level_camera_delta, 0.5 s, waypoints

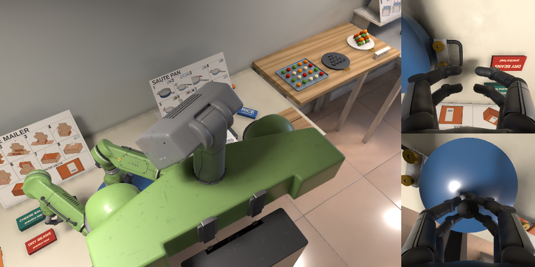R -359 1100 629, 0 100 0, 48 0 88, 22, tips 18 -19 146, 18 19 146, -18 19 146, -18 -19 146. L -560 1100 519, -2 100 4, -85 0 -53, 21, tips 18 19 130, 18 -18 130, -18 -17 130, -18 18 130. Base. Camera 2041, -3 77 64, 100 3 0

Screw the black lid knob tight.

R500500500500637500484t500509496i500484494m500485494r500515494 L499500500501500499501t500500500i500500500m500500500r500500500 B500500500
